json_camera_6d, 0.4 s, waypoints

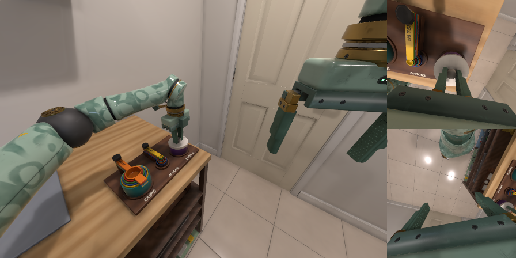R 189 30 200, 0 83 55, -99 -8 13, 110. L -65 41 544, 0 83 55, 58 -45 68, 20. Base. Camera 413, 0 -83 -55
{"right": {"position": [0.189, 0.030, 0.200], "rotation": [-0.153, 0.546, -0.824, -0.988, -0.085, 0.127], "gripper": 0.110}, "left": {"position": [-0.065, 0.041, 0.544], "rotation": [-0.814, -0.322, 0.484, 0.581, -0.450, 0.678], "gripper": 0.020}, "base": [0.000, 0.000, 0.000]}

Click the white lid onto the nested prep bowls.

{"right": {"position": [0.188, 0.030, 0.199], "rotation": [-0.153, 0.546, -0.823, -0.988, -0.085, 0.127], "gripper": 0.110}, "left": {"position": [-0.065, 0.049, 0.549], "rotation": [-0.814, -0.322, 0.483, 0.581, -0.450, 0.678], "gripper": 0.000}, "base": [0.000, 0.000, 0.000]}
